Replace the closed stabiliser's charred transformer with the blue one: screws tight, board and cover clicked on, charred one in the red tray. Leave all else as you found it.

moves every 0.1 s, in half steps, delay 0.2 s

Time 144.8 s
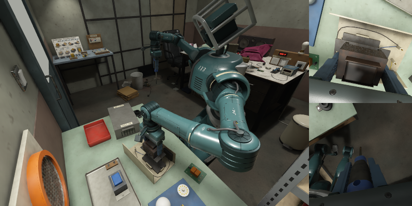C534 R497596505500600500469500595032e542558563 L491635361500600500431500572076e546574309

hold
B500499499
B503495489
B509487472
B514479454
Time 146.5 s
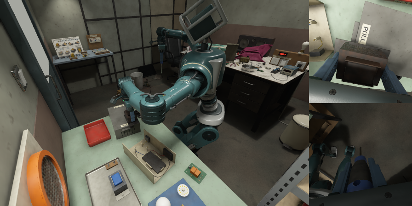C534 R512596558500600500504500600032e577558596 L454634425500600500461500592076e484574360

hold
hold
hold
hold
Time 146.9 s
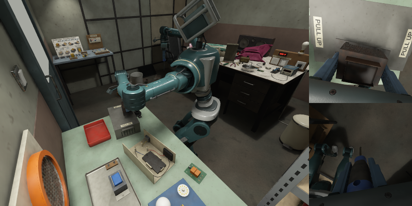C534 R516596567500600500512500599032e581558599 L448634439500600500468500595076e476574368

hold
hold
hold
L486492492500498500500
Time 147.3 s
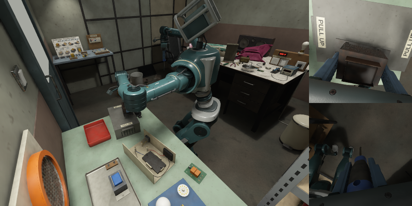C534 R516596566500600500512500599032e581558599 L449634438500600500468500595076e477574368

L465492483500496500500
L435494471500492500500
L414496459500488500500
L402494454499486502500
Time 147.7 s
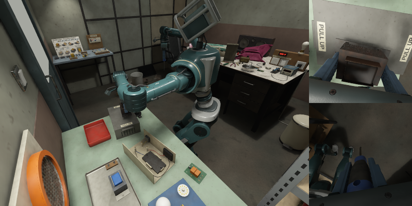C534 R516596566500600500512500599032e581558599 L443634435500600500466500594076e477574368

L399494453499486502500
L399492453499486502500
L397492452498486501500
L399494453498486499500e466492543
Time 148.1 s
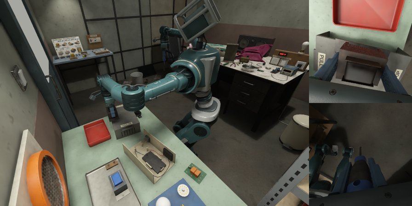C534 R516596566500600500512500599032e581558599 L422634426500600500456500590076e473574371

L404498456500488500500e465490549
L433518470499492502500
L465538485499496502500
L487538495499498502500
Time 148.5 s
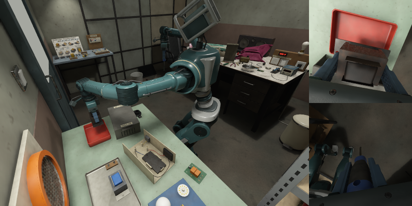C534 R516596566500600500512500599032e581558599 L400636416501600500448500585076e466573381

L498524499
L501506502
hold
hold
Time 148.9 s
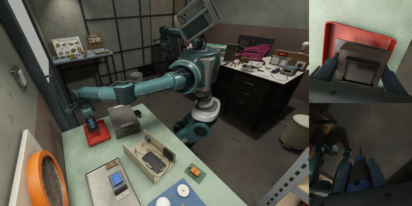C534 R516596566500600500512500599032e581558599 L398644415500600500446500584076e465576382

hold
hold
L503490503
L503488503
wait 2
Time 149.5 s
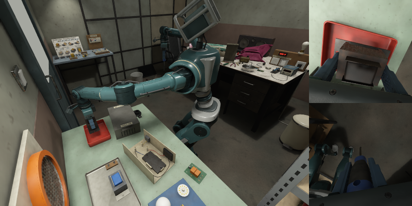C534 R516596566500600500512500599032e581558599 L398644415500600500447500585076e465576382

hold
L507502498500502500500
L512514495500504500500
L514528493498504499500
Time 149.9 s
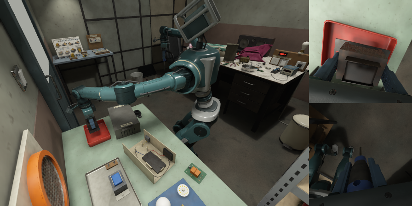C534 R516596566500600500512500599032e581558599 L398645415500600500447500585076e465576382

L509538496500504500500
L507542498500502500500
L502538499
L502524501
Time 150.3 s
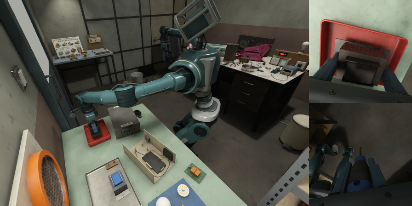C534 R516596566500600500512500599032e581558599 L400654414500600500449501586076e465579381

L502512501
L500506500
L500512500500500500518
hold
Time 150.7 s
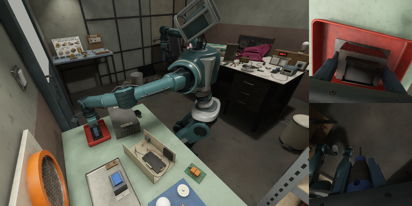C534 R516596566500600500512500599032e581558599 L400660414500600500449500586076e465581382

L502508499
hold
hold
hold
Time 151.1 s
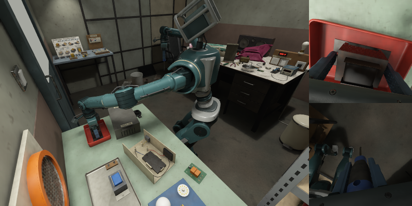C534 R516596566500600500512500599032e581558599 L400661414500600500449500586094e465582383

hold
hold
hold
L500502500
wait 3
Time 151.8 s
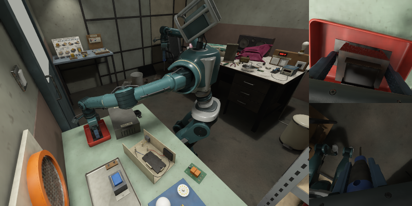C534 R516596566500600500512500599032e581558599 L400661414500600500449500586094e465582383

L500484500
L500464500
L498434499
L498410499
L500406500e509466488
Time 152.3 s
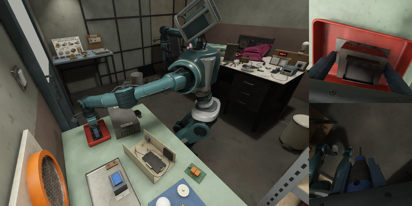C534 R516596566500600500512500599032e581558599 L400656414500600499449501586094e466579381

L500418500e505466495
L499442502e502480499
L499464502
L500484500
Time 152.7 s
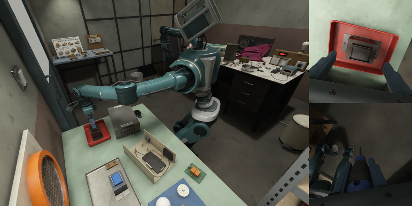C534 R516596566500600500512500599032e581558599 L400637413500600500449500586094e467573379

L501496498
hold
L500500500
B499500501
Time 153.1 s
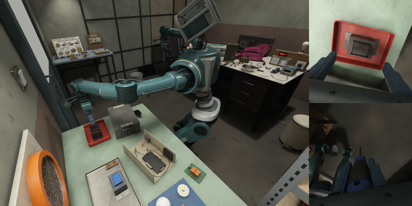C534 R516596566500600500512500599032e581558599 L400634413500600499449501586094e467573379

B495503511
B486507528
B478511545
B473513555
B472514555
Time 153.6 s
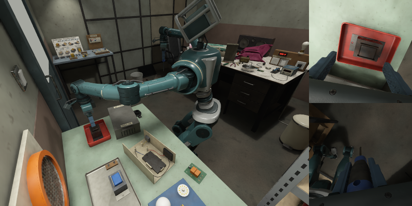C534 R513596560500600499506500600032e575558595 L406634401500600499445501583094e478573367

B476512548
B484508533
B493503515
B496504512
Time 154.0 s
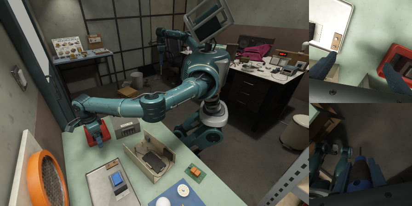C534 R507596540500600500491500600032e563558585 L426634366500600500432500574094e500573346

B492511526
B486518544
B481523555
B480523556
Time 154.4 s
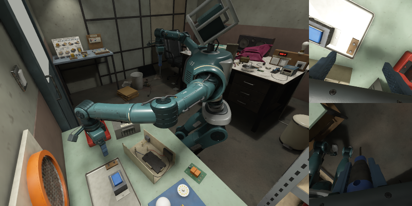C534 R504596532500600499484501599032e556558579 L434634353501600499428501569094e511573335

B483520549
B489514535
B495506516
hold
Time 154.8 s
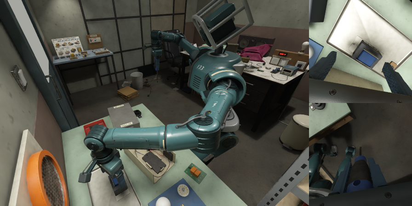C534 R499596507500600500469500595032e543558564 L458634320500600500418500557094e535573316

hold
hold
hold
hold
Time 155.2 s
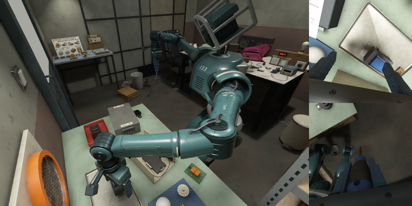C534 R498596506500600500468500595032e543558564 L460634318500600500417501556094e535573316

hold
L493502513500510500500
L484504529500522500500
L469506556500542500500
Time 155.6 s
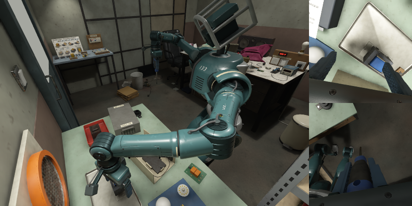C534 R498596506500600500467500595032e542558563 L460634318500600500417501556094e535573316

L460512572502556501500
L465530561502546501500
L480546536500528500500
L492542514500514500500
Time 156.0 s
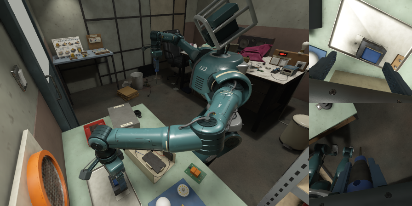C534 R498596506500600500467500595032e542558563 L453636330500600500440500580094e527574321

L497530503
L500516500
hold
hold
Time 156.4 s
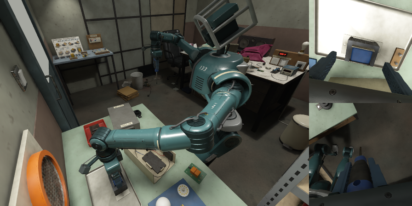C534 R498596506500600500467500595032e542558563 L452644333500600500447500585094e525576323

hold
hold
hold
L498500499
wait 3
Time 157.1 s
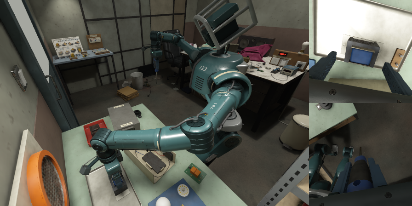C534 R498596506500600500467500595032e542558563 L451644333500600500447500585094e525576323

L501510502
L501522504
L501536504
L499544502499498502497
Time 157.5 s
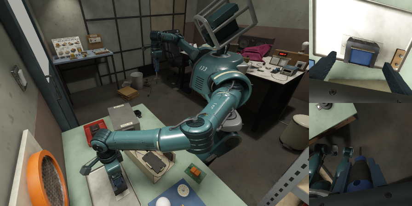C534 R498596506500600500467500595032e542558563 L452647334500600500447500585094e525577323

L499550502
L499544502
L500534500
L501522498
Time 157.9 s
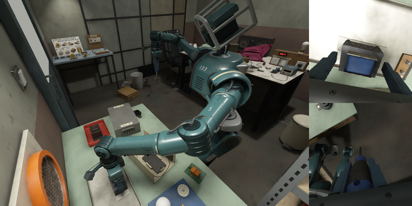C534 R498596506500600500467500595032e542558563 L451657334500600500446500584091e523581324

L500510500
hold
hold
L500500500500500500460
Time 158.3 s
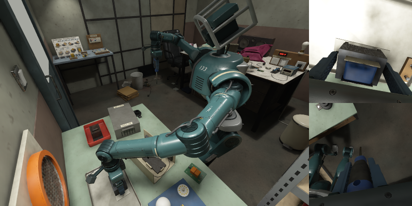C534 R498596506500600500467500595032e542558563 L451660334500600500446500584091e523582324

L500500500500500500460
L500500500500500500460
L499500502500500500460
L499500502500500500490
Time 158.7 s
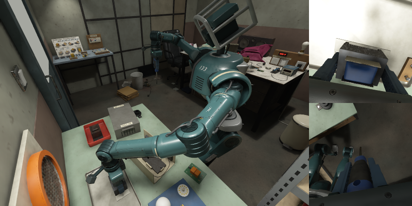C534 R498596506500600500467500595032e542558563 L451660334500600500446500584076e523582324

L499500502500500500490
L499500502500500500490
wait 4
L499490502
L499476502
L498444499
L498414501e508462494
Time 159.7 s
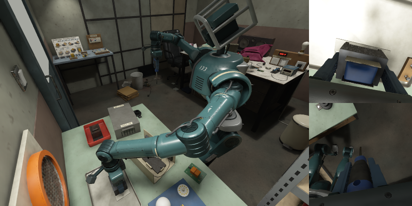C534 R498596505500600500467500595032e543558563 L452660334500600500446500584076e523582324

L499392504
L506394508
L527418517500496500500
L549446533500492500500
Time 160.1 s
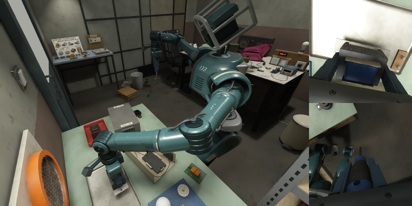C534 R498596505500600500467500595032e542558563 L452643335500600500446500584076e526574322

L572470550502490501500
L585484561502488501500
L592492565500486500500
L592492565500486500500
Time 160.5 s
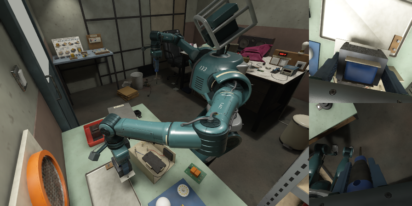C534 R498596505500600500467500595032e542558563 L464634342500600500441500581076e536572315

L592492565500486500500
L589498562500488500500e532502488
L563516543500492500500e521504491
L535534526502494499500e510508494
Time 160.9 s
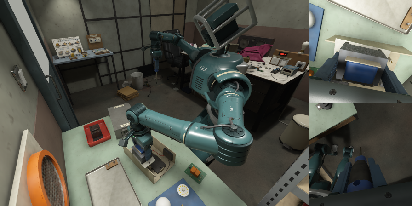C534 R498596505500600500467500595032e542558563 L484634356499600499433500574076e545573311

L513536512e498504501
L505526503500500500500
hold
L502496501
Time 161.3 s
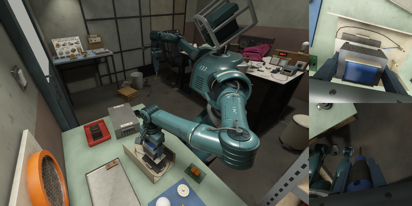C534 R498596505500600500468500595032e542558563 L491642361500600500430500572076e546575311

hold
hold
L502504501
L502514501
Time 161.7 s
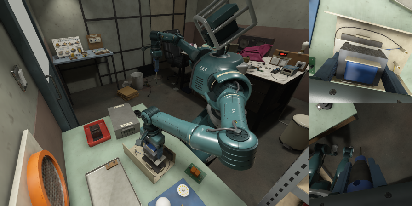C534 R498596505500600500467500595032e542558563 L491643361500600500431500572076e546575311

L502522499499500498500
L501524498
L500526500
L500522500
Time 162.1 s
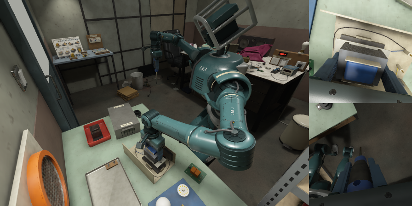C534 R498596505500600500467500595032e542558563 L491648360501600499431501572076e545576311

L502516501
L502510501
hold
L499494502
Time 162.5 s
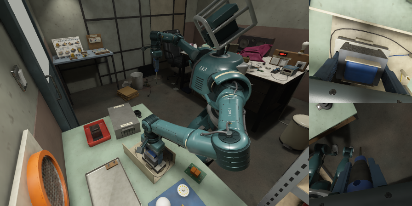C534 R498596505500600500467500595032e542558563 L491654360501600499431501572076e544578311

hold
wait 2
L500494500
L500498500
L502500501500502500500
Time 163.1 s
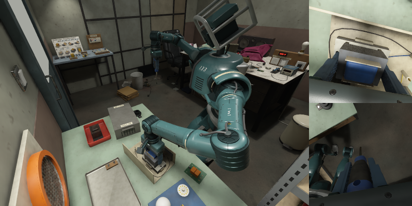C534 R498596505500600500467500595032e542558563 L491654361501600499431501572076e544578311

L502502501
L499502502
L499502502
L502504501
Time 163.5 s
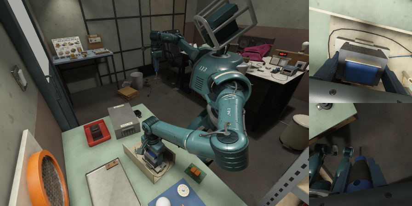C534 R498596505500600500467500595032e542558563 L491656360501600499431501573076e543578312

L502504501500500500500
hold
hold
L500492500
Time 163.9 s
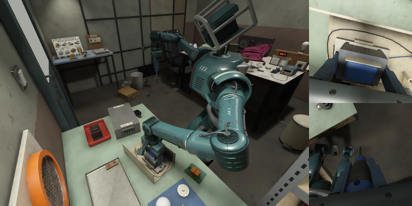C534 R498596506500600500467500595032e542558563 L491656361500600500431500573076e544578311

hold
hold
hold
hold
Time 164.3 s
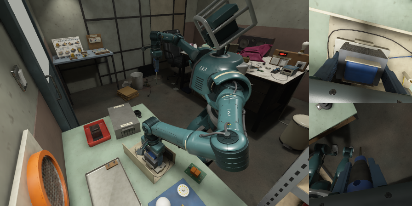C534 R498596506500600500468500595032e542558563 L491656361500600500431500573076e543578311

L500500500500500500518
hold
hold
hold
L502498501
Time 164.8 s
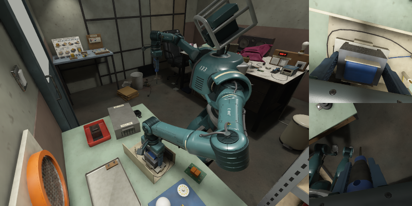C534 R498596506500600500467500595032e542558563 L491656361500600500431500573093e543578311

L502490501
L502470501
L502436501
L494416500500500500492
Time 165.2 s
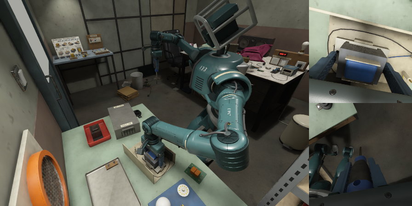C534 R498596506500600500467500595032e542558563 L491654361500600500431500573094e544578311

L473426499500502500500
L452450500501504498482
L432476501501508498500
L418494499500510500482e440480532
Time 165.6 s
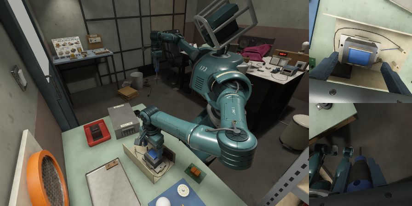C534 R498596506500600500467500595032e542558563 L487639361500600500432500574081e543574312

L414502498500510500500e439482536
L414500496499508502482e440490538
L416502497499508502500e442498541
L414500498500510500481e440500546
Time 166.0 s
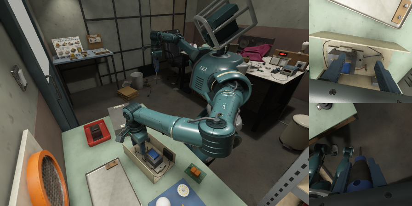C534 R498596506500600500467500595032e542558563 L470637361501600500437500578054e530571319

L414502498500510500500e442508549
L418504499499508502484e445506552
L426512497498508501500e449512553
L438524498498508501500e456518549
